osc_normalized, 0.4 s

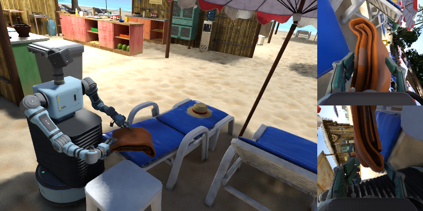R 435 44 607, -24 90 -36, 4 -36 -93, 78. L 399 264 595, 94 -7 -35, 32 -24 92, 81. Camera 1223 -721 1473, -46 76 -46, 83 55 7

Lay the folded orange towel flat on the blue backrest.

[-0.140, 0.187, -0.379, -0.121, -0.041, 0.093, -0.16, -0.170, 0.138, -0.372, 0.172, 0.279, 0.062, -0.21]
